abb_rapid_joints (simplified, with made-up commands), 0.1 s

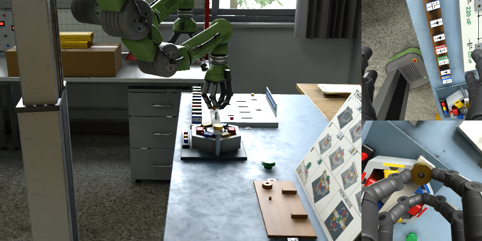R joints -41 20 12 72 132 131 145, 448 120 120, 0 0 -100, 89 46 0, 22, tips 18 -19 147, 18 19 147, -18 5 142, -18 -6 142. L joints 38 -21 78 58 114 155 -133, 390 442 241, 0 0 -100, 88 -48 0, 126, tips 18 74 147, 18 -74 147, -18 -74 147, -18 74 147. Torso joints 806. Base. Camera 66 -1301 574, 16 93 -33, 98 -17 0
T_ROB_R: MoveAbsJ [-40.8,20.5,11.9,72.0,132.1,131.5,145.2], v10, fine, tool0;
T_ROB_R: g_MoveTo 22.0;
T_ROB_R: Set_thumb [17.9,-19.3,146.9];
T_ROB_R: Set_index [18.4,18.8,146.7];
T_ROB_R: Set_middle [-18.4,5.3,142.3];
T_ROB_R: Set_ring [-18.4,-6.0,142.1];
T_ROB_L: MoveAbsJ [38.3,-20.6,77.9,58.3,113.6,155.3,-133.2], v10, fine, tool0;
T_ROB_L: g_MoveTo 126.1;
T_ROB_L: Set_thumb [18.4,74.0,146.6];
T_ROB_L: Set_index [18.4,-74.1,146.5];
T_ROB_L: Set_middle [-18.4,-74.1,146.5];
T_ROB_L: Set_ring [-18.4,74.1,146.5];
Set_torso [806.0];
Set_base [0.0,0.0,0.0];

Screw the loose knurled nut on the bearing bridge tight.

T_ROB_R: MoveAbsJ [-41.0,20.1,11.0,73.9,131.4,132.6,161.0], v80, fine, tool0;
T_ROB_R: g_MoveTo 7.2;
T_ROB_R: Set_thumb [18.1,-2.3,140.3];
T_ROB_R: Set_index [18.4,-5.2,135.9];
T_ROB_R: Set_middle [-18.4,-5.4,137.2];
T_ROB_R: Set_ring [-18.4,4.2,137.1];
Set_base [0.0,-0.1,0.0];
